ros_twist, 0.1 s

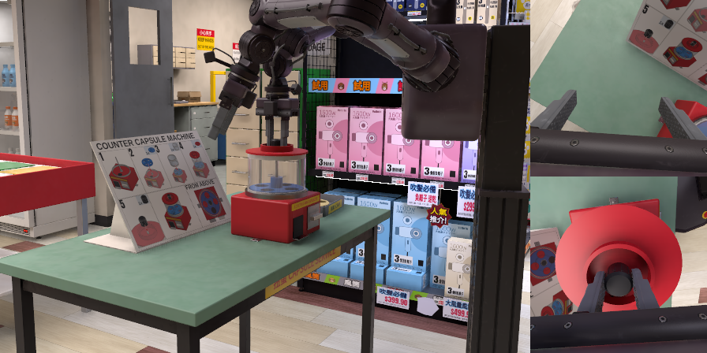R 469 23 251, 0 0 -100, -95 30 0, 33. L 533 309 304, 41 7 -91, 17 -98 0, 106. Base. Camera 66 1577 420, 27 -95 -16, -96 -27 1

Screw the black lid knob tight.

right_twist: {linear: {x: 0.000, y: 0.000, z: 0.000}, angular: {x: 0.00, y: 0.00, z: -1.95}}
right_gripper: {position: 0.048}
left_twist: {linear: {x: 0.000, y: 0.000, z: 0.000}, angular: {x: 0.00, y: 0.00, z: 0.00}}
left_gripper: {position: 0.106}
cmd_vel: {linear: {x: 0.000, y: 0.000}, angular: {z: 0.00}}
